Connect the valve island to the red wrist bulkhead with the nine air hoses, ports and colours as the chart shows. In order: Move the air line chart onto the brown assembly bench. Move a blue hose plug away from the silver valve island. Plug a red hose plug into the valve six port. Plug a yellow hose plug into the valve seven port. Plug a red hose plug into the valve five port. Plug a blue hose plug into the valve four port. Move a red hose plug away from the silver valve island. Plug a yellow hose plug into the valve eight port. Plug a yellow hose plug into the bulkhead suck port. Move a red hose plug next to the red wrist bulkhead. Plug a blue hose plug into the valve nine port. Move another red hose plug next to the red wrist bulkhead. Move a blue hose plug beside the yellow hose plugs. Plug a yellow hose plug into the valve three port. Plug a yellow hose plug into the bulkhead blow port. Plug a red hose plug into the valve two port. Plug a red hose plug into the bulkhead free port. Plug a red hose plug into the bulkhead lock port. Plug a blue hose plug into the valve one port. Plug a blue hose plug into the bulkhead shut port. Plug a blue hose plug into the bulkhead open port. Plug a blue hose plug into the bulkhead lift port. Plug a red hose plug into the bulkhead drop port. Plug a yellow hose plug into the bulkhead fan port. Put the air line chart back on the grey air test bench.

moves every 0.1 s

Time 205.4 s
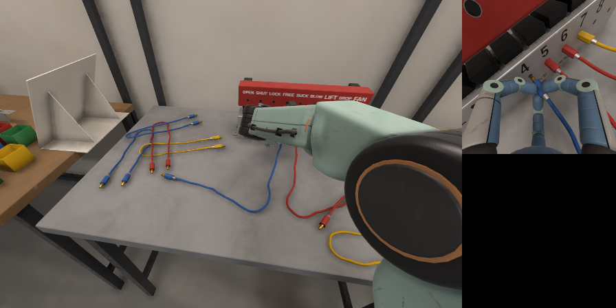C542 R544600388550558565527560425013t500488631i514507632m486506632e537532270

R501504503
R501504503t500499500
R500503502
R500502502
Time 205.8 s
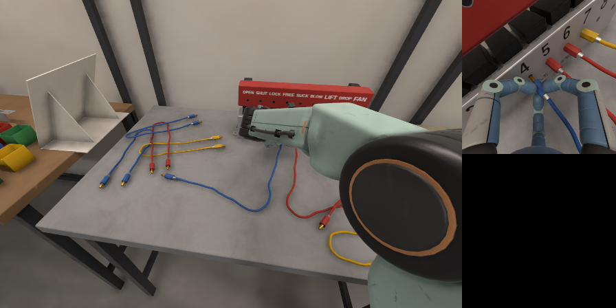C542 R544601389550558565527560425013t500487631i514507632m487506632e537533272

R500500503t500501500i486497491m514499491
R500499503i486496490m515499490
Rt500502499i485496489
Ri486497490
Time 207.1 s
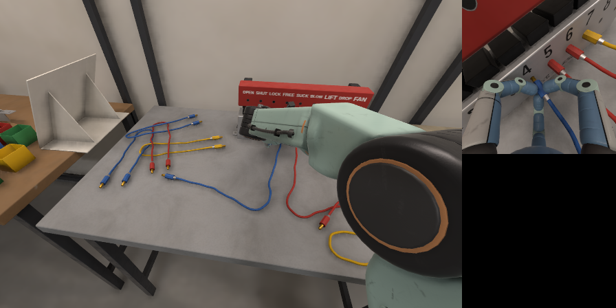C542 R544601390549557565528561426012t500489629i514507632m487507632e537534272

R502500500512493498500t500505498m522494482
R502499499514491498500i478491481
R501499499513491498500i479492482
R500499501508494499500i479493483m521494483
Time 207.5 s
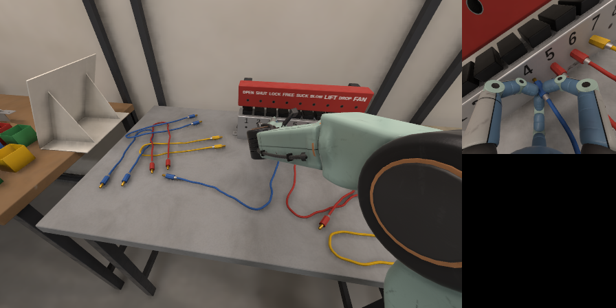C542 R544601391543544579537571440011t500490629i515507632m487508631e539530269

R499500503503497500500t500503499i479494484m520494484
R500500505501499500500t500501500i480494485m519494485
R500500506i480495485
hold
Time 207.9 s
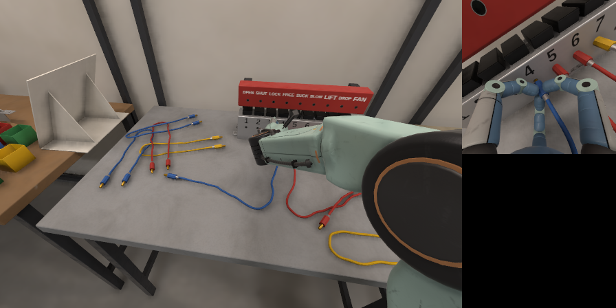C542 R544601392540539583539574446011t500491629i515506631m488508631e539531269

Rt500500501m518494486
Ri481496486
hold
hold
Ri490497494m510497494
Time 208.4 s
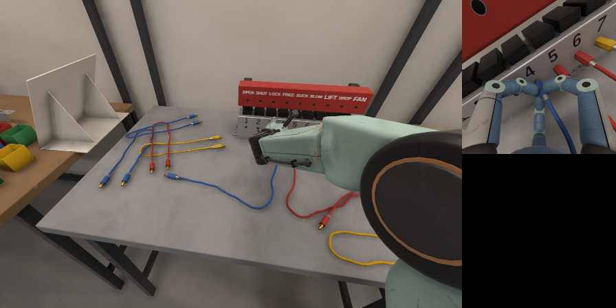C542 R544601392540539583539574446011t500490630i515506631m488508631e539531269

R500499502i499500500m501500500
Rt500498500i502501500m498501500
Rt500495500i503502500m496502500
R500500502t500490501i506504500m493504500
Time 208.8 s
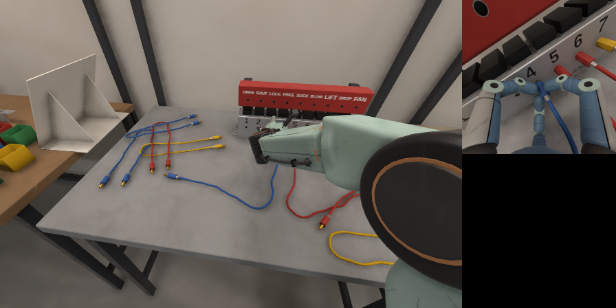C542 R544600392540539583539574446015t500488630i516507632m486509632e539531269

Rt500490502i506505501m493504501
R500500501i502503501m495502501
Rt500496502m499500501
Rt500497501
hold
Rt500497501
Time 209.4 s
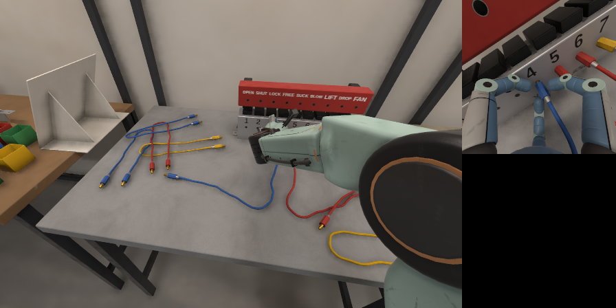C542 R544600393540539583540574446029t500479632i520511632m480512633e539531269

Rt500496502
R501501499t500503502i496498500m505497500
R501506490t500504501
R500510482i496498500
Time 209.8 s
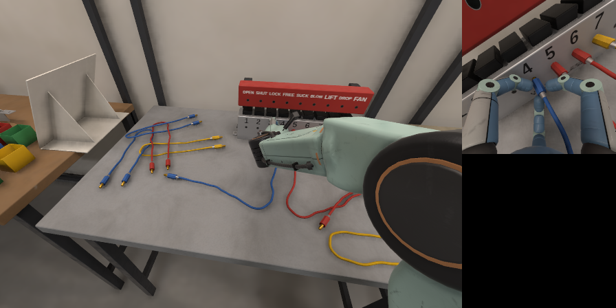C542 R544602390540539583540574446024t500481633i518510633m483510633e540530268

R500507486t500504499i496498500m505497499
Rt500499500i496498500m505497500
Ri496498500
Ri496498500m504497500
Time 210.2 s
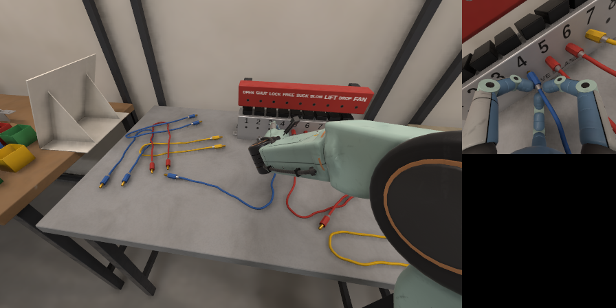C542 R544603387540539583540574446016t500481633i513508633m488507633e540529267

R500500501i496498500m505497500
R500498501i496498500
R500496502i496497500m505497500
R499495504t500501500i500499500m501500500
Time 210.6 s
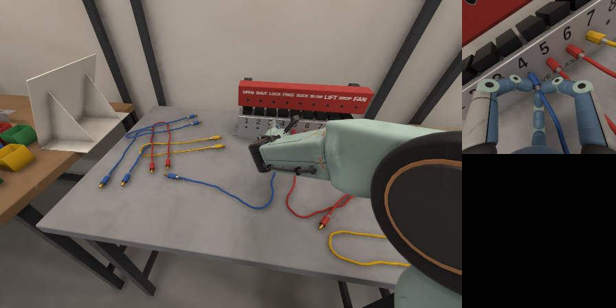C542 R544602387540539583540574446010t500481633i510506633m492504633e540529267

R500497508t500509496i490494493m510494492
R502499511t500516490i482490483m519490482
R504501511i482489484m519489483
R506503512t500511493i486490489m516490487
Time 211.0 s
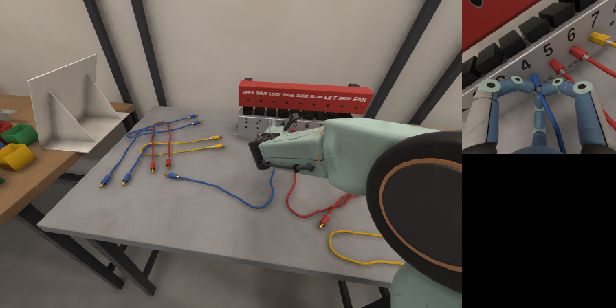C542 R544602389540539583540574446009t500484632i509507631m492506632e540530268

R504503512t500508495i489492492m513491491
R502501511t500505498i493493496m510493495
R501500511i494494497m509494496
R501498511i493493496m509493495
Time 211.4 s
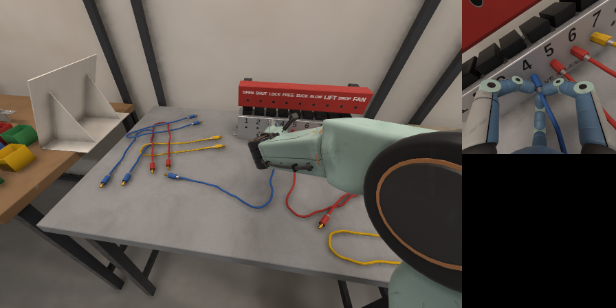C542 R544602390540539583540574446009t500485631i509508631m492507631e540530269

R502497511
R503496510t500505497i491492495m510491494
R504497510t500505497i490491495m511491494
R506498510t500503498i493492497m509492496
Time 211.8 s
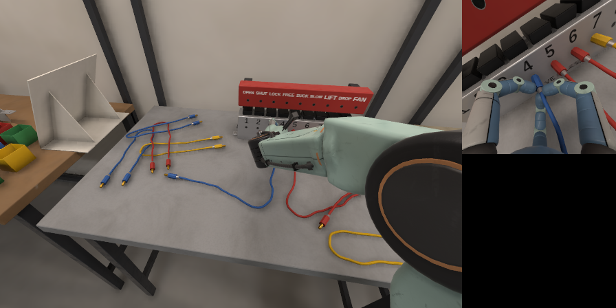C542 R544601390540540583540574445009t500486631i509509631m492508631e540530268

R507500509t500501500i496494499m506493499
R507501509
R505501510
R503501510
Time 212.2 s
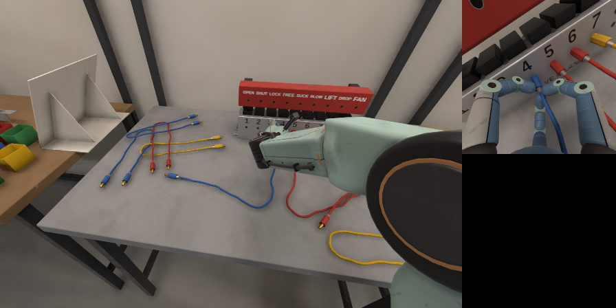C542 R544601390540540583540574446010t500485631i509508631m492507631e540530269

R503500506
R502500503
R502501501
R502501500
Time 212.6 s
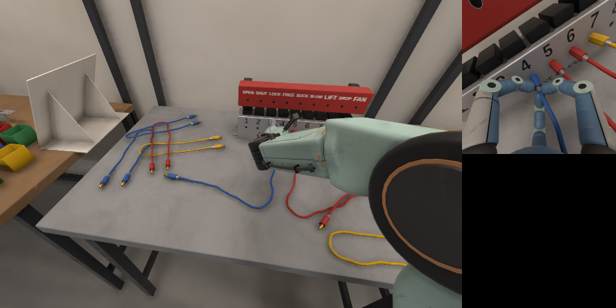C542 R544602388540539583540574446009t500484633i510507632m492506633e540529267

R502500500
Rt500504497i494496496m507495495
Rt500505497i493495496m508495495
Ri492495495m508495494
Rt500506496i492495494m509494493
Rt500507496i491494494m510494493
hold
Rt500504497i495497496m505497495
Rt500498499i504502499m495502499
